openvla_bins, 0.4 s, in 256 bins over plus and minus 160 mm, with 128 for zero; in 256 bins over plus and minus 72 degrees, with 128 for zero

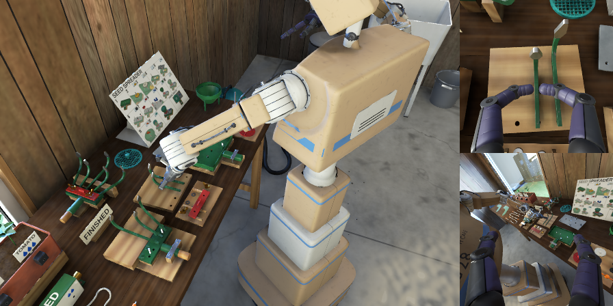R 239 -446 1302, -76 65 -7, -32 -28 90, 126, tips 0 -74 146, 0 74 147. L -276 120 1423, -50 45 74, 33 -69 65, 7, tips 0 12 130, 0 -12 131. Base. Camera 1955, -1 -71 -71

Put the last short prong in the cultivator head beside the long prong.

128 128 128 128 128 128 255 128 128 128 128 128 128 123 140 142 128 128 128 15 128 128 128 128 128 128 128 128 128
